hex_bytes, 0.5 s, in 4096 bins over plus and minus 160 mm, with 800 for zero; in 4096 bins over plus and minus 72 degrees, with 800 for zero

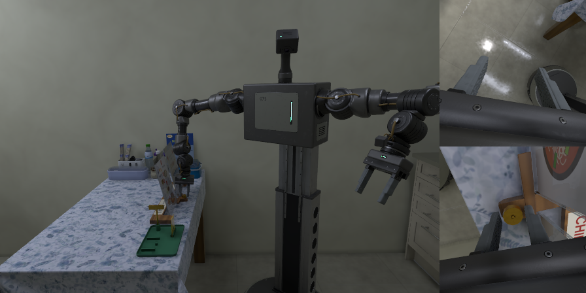R -234 664 1622, -8 100 0, -100 -8 0, 34. L 413 324 755, -48 86 -15, -31 0 95, 70. Base. Camera 705, -1 23 97, 100 3 0

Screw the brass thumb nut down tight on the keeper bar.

8027FF7FE7FD7F6651D518008008008008008005D3800800800
